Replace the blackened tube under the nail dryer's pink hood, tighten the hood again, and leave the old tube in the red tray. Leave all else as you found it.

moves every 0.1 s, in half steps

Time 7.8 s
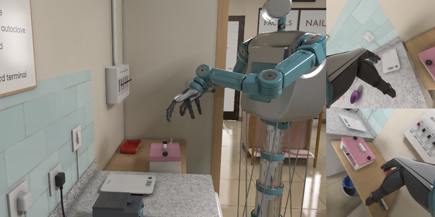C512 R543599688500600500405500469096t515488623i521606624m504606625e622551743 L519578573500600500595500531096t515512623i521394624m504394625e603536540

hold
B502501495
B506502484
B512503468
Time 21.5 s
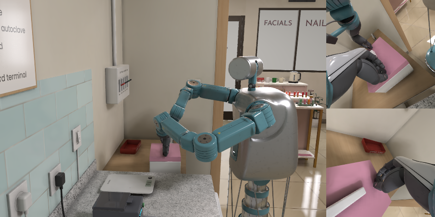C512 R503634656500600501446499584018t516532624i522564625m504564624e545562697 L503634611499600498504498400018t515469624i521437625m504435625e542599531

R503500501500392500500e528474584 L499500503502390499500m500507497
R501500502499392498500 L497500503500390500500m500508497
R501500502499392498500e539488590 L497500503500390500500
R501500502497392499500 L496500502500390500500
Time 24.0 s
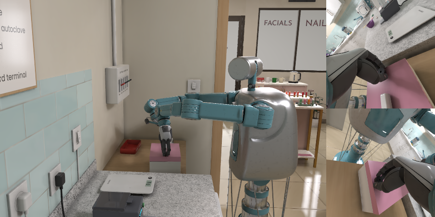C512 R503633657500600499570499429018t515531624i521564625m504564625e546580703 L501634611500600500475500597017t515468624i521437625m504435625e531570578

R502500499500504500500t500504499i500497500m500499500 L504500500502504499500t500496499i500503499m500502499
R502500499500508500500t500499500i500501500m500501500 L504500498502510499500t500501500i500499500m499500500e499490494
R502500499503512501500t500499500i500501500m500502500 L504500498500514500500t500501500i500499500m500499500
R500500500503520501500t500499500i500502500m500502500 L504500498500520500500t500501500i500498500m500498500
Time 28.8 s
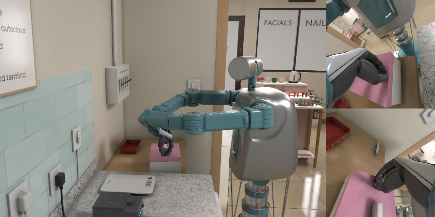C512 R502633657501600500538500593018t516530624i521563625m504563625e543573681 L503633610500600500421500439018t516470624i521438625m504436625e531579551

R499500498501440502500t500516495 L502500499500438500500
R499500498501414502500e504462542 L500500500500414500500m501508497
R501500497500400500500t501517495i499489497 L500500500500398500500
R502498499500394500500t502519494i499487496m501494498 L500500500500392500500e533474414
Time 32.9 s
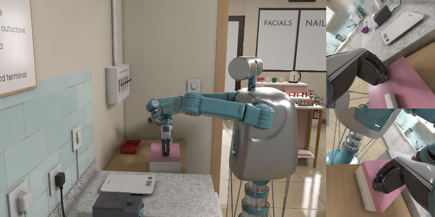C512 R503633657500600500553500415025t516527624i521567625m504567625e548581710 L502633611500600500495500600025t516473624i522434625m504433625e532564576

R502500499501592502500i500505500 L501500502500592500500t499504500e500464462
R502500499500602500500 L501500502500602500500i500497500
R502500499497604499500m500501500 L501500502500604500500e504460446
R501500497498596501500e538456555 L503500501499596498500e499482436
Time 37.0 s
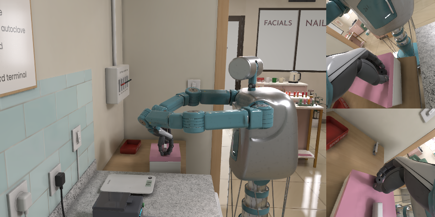C512 R502633657501600500543500590022t515528624i521567625m504564626e543572680 L503633610500600500418500443022t515473624i521436626m504437626e531578552

Rt502516495i499490497m500496498 Lt502478493i499510496m500504498
Rt501509498i500494499m500497499 Lt502477492i499513495m500506498
R500500500500494500500t501510497i500493498m500496498 L501500502500496500500t501486496i500509497m501504499
R500498500500472500500t501512497i500491498 L501500502500472500500t500487496
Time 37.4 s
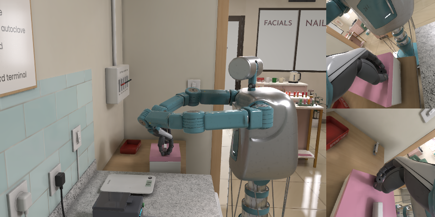C512 R502633656501600500541500591019t515531624i521566625m504564625e543572680 L503633610500600499418500442018t516469624i521436625m504436625e531578552

R500498500500446500500t501513496i499490497m500495498 L501500502501444502500
R499498498501418502500t501515496i499489497e504464542 L501500502501418502500
R499500498498400501500m501495499 L501500502500402500500
R502498499500396500500t501517494i500488496m501494498 L499500503500394500500t501485495m500505498e531474415
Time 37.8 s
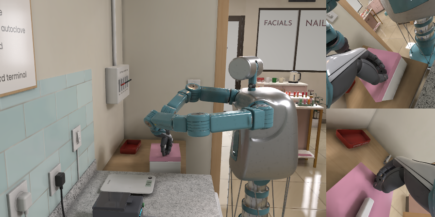C512 R502633656500600500490500599018t516531624i521565625m504564625e543566688 L503633610499600499458499409018t515470624i521437625m505436625e535577537

R502498499500400500500t501520493i500485496m501493498 L499500503502396499500t502481494i499511497m500506498
R500500500500412500500i499485495m500493497e516470559 L499500503503410501500t503479493i499512496m500507497e522446457
R500500500500424500500t501521492m500492497 L496500502502422499500
R500500500500430500500 L496500502500430500500
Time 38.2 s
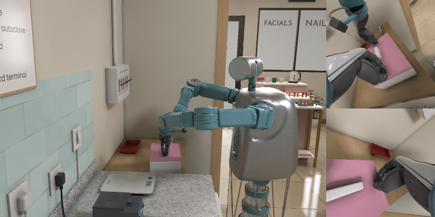C512 R503633656500600501432499573018t516531624i521565625m504563625e546560700 L503633611500600499522499403018t515469624i521437625m504436625e540567527

R500500500499432498500t501516495i499489497m501494498 L496500502500432500500e506462499
R500498500499434498500t500514496i500490497m501495499 L498500501500432500500e501502497
R502498499500434500500e523490555 L496500502502430499500e499516494
R500500500500424500500 L496500500500420500500
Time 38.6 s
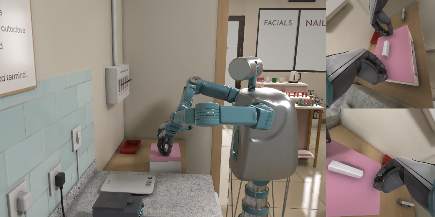C512 R503633656500600501406499533018t515531624i522565625m504564625e550558712 L503633611501600500565499424017t515469624i521437625m504436625e540565526

R502500499499410498500e537496571 L496500502500408500500
R503500501497402499500e540496568 L494500501501400502500t502482494i499511497m500506498
R503500501498402501500t501516495m501494498 L494500501501400502500t503480493i499512496
R503500501500408500500t501519493i498488496m501493497 L496500500500406500500
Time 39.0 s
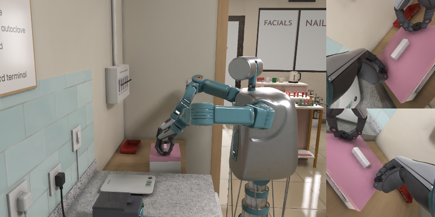C512 R504633656500600501405500467018t515531624i522564625m504564626e558557725 L503633612501600500598499481018t516469624i521437625m504436625e535566536

R501500502500422500500t501521492i498486495m501492496 L495500498500420500500m500506498
R500500500499434498500 L497500497500432500500
R500500500500440500500e503520512 L497500497498436501500
R498498501500438500500e499560518 L497500497498434501500
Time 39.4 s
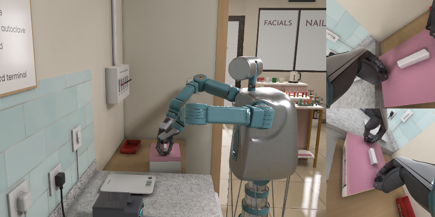C512 R504633657500600501429500429017t515532624i521564625m504564625e560558728 L502633612500600501596500526017t516469624i521438625m504436625e532568548

R498498501500432500500t501518494i499488496m500493497e497590517 L497500497499430498500
R498498501500426500500t500514496i499490497m500494498e493596503 L497500497499428498500e494494560
R498498501500416500500t500516495i499489497e482586480 L498500496499418498500e497490565
R499500503500404500500t500519494i499487496m501493498 L498500496500404500500e500484572
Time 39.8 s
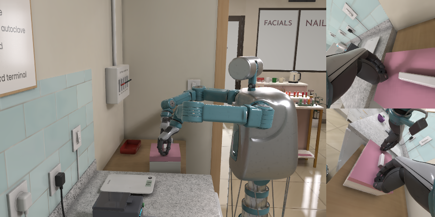C512 R503633657500600500479500402018t516531624i521565625m503564625e558576728 L502633612500600500566500575017t516469624i521438625m504436625e530569561

R498500501498394501500t500521492i499485495m501492497 L498500496500394500500e506476574
R498500501499390503500 L500500496500390500500e509472577
R498500501501400502500 L500500496499400498500e511480563
R499498498503418501500t500520493 L500500496500418500500
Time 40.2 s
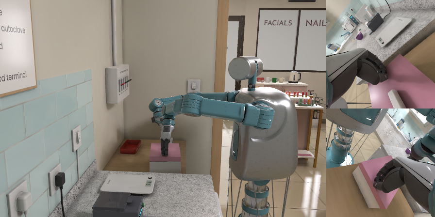C512 R503633657500600498550499413017t516532624i521565625m503564625e549581712 L502633611500600500498500600017t516469624i521438625m504436625e532564576

R499498498503446501500 L501498497500446500500e504506522
R499498498502474499500
R502498499 L502500499502494499500
Rt499518494i499487496m501493497
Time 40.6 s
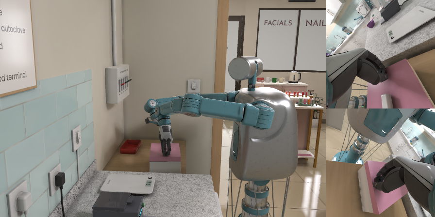C512 R503633657501600499569499428017t516532624i521564625m503563625e546581703 L501633611500600500474500597017t516469624i521438625m504436625e532565579

R502498499501500502500t499514496i500490497m501494498
Rt499516494i500489496
Rt499514495i499490497
hold
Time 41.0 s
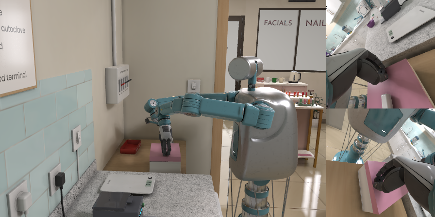C512 R503633657500600499569500428018t515531624i522564625m504564625e546580703 L501633611500600500474500597017t516469624i521438625m504436625e532565579

Ri499491498m501495498 Lt501480493i499510496
R500498500500502500500t500507498i500496499m501497499 L502500499502502499500t500490497i499505498m500503499
R500500500500506500500t501500500i501500500m499500500 L502500499502506499500t500501500i500499500m500499500
R502500499500510500500t500499500i500501500m500501500 L502500499502510499500
R502500499500514500500t500499500i500501500m500502500 L502500499499514498500t500501500i500498500m500498500
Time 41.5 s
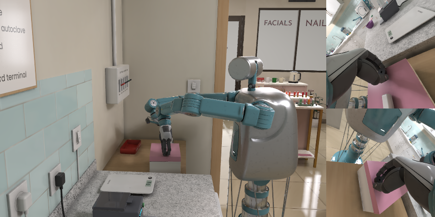C512 R503633657500600499567500425021t515529624i522566625m503564626e546581705 L502633611500600500477500597021t516472624i521437625m504436625e532565578

R502500499500528500500t500498500i500502500m500502500 L500500500499528498500t500501500i500498500m500497500
R500500500500546500500t500497500i500503500m500503500 L501500502502548499500t500502500i500497500m500496500
R502500499500568500500t500494500i500505500m500506500e532498574 L501500502502570499500t499505499i500495500m500495500
R502498499500590500500 L502500504500590500500t498506500i500495501e502462462
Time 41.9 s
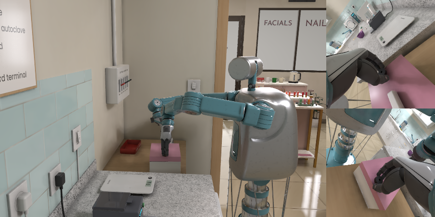C512 R503633657500600500540500408028t515526624i522569625m503568626e550581715 L502633611500600500509500600027t516475624i521433625m504431625e532562575

R502498499500602500500i499502500 L501500502500602500500t499504500i500496501
R501500497500604500500m501501500 L501498502500602500500t499501500
R500500496498596501500e538456553 L503500501500596500500i500499500
R500498496498584501500 L503500501500584500500e501492436
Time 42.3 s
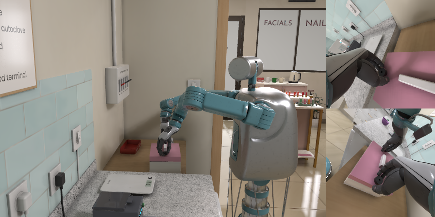C512 R503633657499600501471501404034t515522624i521571625m504572626e559576729 L502633611500600500573500569034t515478624i521429626m504429625e532555564

R501498497497576499500 L503500501502576499500
R501500497497574499500e509476509 L500500500502574499500
R499500498499576498500e505510506 L500500500500574500500
R499500498500578500500e497534497 L502500499500576500500
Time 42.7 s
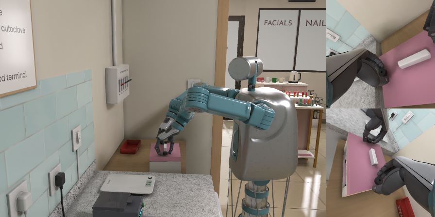C512 R504633656500600501426501433034t515522624i521571625m504572626e561571732 L502633612500600500598500521034t515478624i521429625m504429625e534554551

R496500500500588500500 L502500499500584500500
R495500498500598500500 L501502497500596500500
R495498498501602502500 L501500497500600500500e526496428
R497500499501600502500 L503500497499600498500
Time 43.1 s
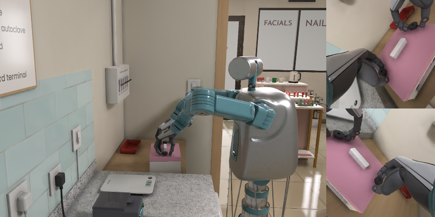C512 R503633656500600500400500492034t515522624i521571625m504572626e556575725 L503633611500600499590500457034t515478624i521429625m504429625e538554536

R498500501501588502500 L502500499501588497500e518478476
R498500501500572500500e469494442 L500498500502570499500
R497500499500560500500 L497498499503558501500e504498494
R498500501502556499500 L498500501500556500500e498540477
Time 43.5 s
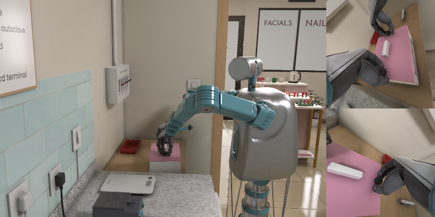C512 R503633656500600500411500545034t515522624i521571625m504572626e549575714 L503633611500600499555499417034t515478624i521429625m504429625e541551532

R498500501502558499500 L498500501500560500500e494578468
R499500498500564500500e481490445 L501500497500566500500e492598473
R499500498500566500500e483470439 L501500497500570500500e491598486
R498500501502576499500e483462431 L501500497500580500500e486588513
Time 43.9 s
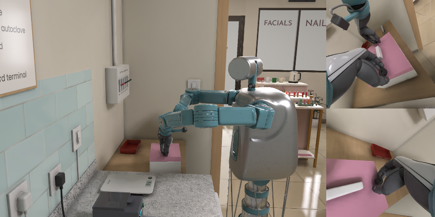C512 R502633656500600500439500579034t515522624i521571625m504572626e545573702 L503633611500600499514499401034t515478624i521429625m504429625e539568527

R499502503501592497500e486462421 L501502497500594500500
R499500503500602500500e488470417 L497500499500604500500
R499498503500606500500e495478421 L498500501501608502500
R499498503500596500500 L500500500501598502500
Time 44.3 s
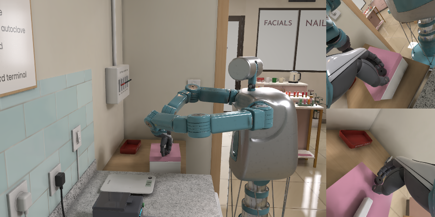C512 R502633657501600500504500600034t515522624i521571625m504572626e543567686 L503633610500600500447500415034t515478624i521429625m504429625e534578540

R498498501501578502500 L500500500500580500500
R501502502500552500500e497536479 L500500500498552501500
L500500500498524501500
hold
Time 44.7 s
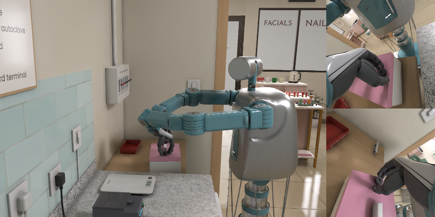C512 R502633657501600500543500590034t515522624i521571625m504572626e543572681 L503633610500600501418500443034t515478624i521429625m504429625e531579552

hold
R500500500500500500500
Rt500503500i500496500m500496500 Lt500498501i500503500m500502501
Rt500509500i500491500m500490500 Lt500492501i500509500m500508501
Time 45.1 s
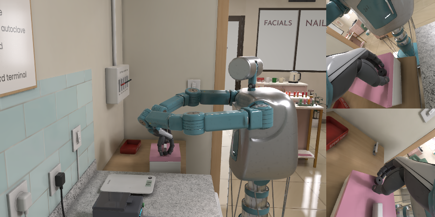C512 R502633657501600500543500590030t515524624i521569626m504569626e543572681 L503633610500600500418500443031t515477624i521431625m504430625e531579552

Rt501503500i500498500m500499500 Lt500497500i500503500m500502500
Rt501510498i500494498m500497498 Lt501492498i500506499m500503499
Rt500499500i500495500m500495500 Lt501484496i499510497m500506498
Rt500506499i500495499m500496499 Lt502477492i499516495m500509497
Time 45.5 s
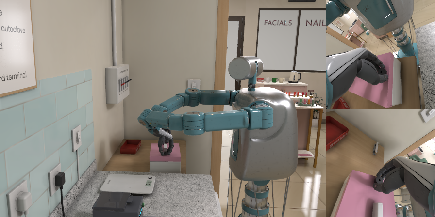C512 R502633657501600500543500590021t515528624i521564626m504564625e543572681 L503633610500600500418500443019t515470624i521437625m504435625e531579552

Rt501512497i500491498m500496499 Lt502478493
Rt502517495i499490497m500496498 Lm501508497
R499500498500494500500t501515495i499491497 L500498500500496500500
R499500498500472500500t501515496i499490497m500494498e499484507 L501498502500472500500
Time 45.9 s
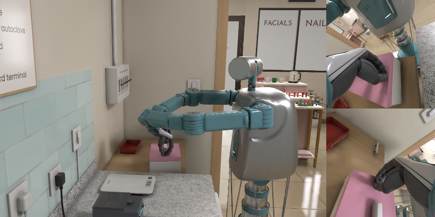C512 R502633657501600500540500592018t516530624i521563625m504564625e543572681 L503633610500600500419500441018t515469624i521438625m504436625e531579551

R501500497500444500500 L501500502500444500500
R501500497500418500500 L501500502500416500500e522492415
R501500497500402500500t501515495i500489496 L501500502500400500500
R501500497500396500500t501518495i500487496m500493498e511462561 L499500503500394500500
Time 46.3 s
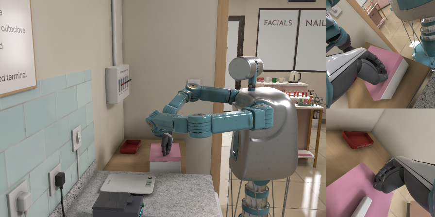C512 R502633656500600501490499599018t516530624i521563625m504563625e543566688 L503633611500600499459499409018t516469624i521438625m504436625e535578536

R501500497498398501500t501521493i499485495m500492497 L499500503500396500500e530462431
R503500497498410501500 L498500501501408502500e522446457
R504500498500422500500t501522493i499484495m501491497 L498500501503420501500
R504500498500428500500e518480553 L498500501502426499500
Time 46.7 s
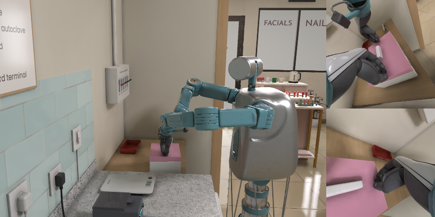C512 R503633656499600501427499568017t516531624i521563626m504563625e546560701 L503633611500600499530499405018t516469624i521438625m504436625e540568526

R502500499499430498500 L498500501502428499500e505482496
R502500499499430498500 L498500501500428500500e502512495
R502500499500428500500 L497500499500424500500
R504500500500418500500t501519493i499486495 L496500500500412500500
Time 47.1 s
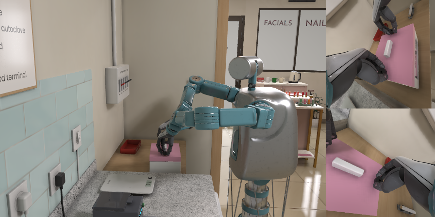C512 R503633656499600501403499522017t515531624i522562626m504563626e551557712 L503633611501600499574499432017t516469624i521438625m504435625e540567526

R504500500500406500500t501515495i499490496m500493497e538500573 L496500500500402500500
R504500500499402498500t501517495i499488496m500492497 L496500500501398502500
R505502502499402498500t501519494i498486495 L496500500501400502500
R503502503499412498500t502521492i498484494m501490496 L496500500500410500500
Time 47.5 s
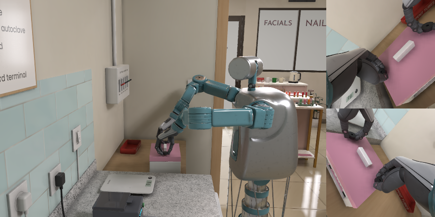C512 R504633656499600501411500455017t515531624i521563626m504564626e558558725 L503633612501600500600499496017t516469624i521438625m504436625e535570537

R503500501499426498500i499484494e514484511 L497500499500424500500e479504569
R501500502499436498500 L497500497500434500500
R501500502500440500500e503536516 L497500497498438501500
R501500502500438500500e499578522 L499500498498434501500
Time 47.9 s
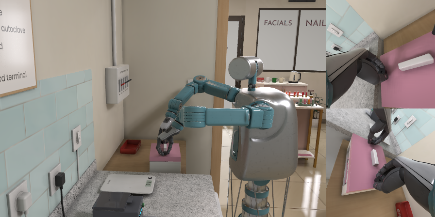C512 R504633656499600501440500420017t515531624i522562625m504564626e560559728 L502633612500600500591500542017t516470624i521438625m504436625e531571549

R501500502499432498500t502519494i499486495m500491496e496594515 L499500498500430500500e493490561
R501500502499426498500t501514496i499489497m500492497e489592496 L499500498499426498500t500478492e495468566
R500500504500412500500t501517495i499488496 L498500496499414498500e499468571
R500500504500400500500t502520493i498486495m501491496e463554444 L498500496500400500500e502478576
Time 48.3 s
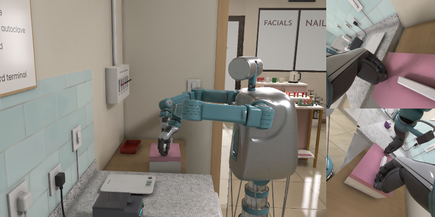C512 R504633657500600500493500400017t515531624i522562626m504564625e557576728 L502633611501600501553499585017t516470624i521438625m504436625e530568563

R500500504500392500500t502521492i498484494m501490496 L500500496500392500500e507472578
R499500503500392500500 L500500496498392501500e511476572
R499500503501406502500t502521493 L500500496500406500500e509490553
R499500503501426502500 L501500497500426500500
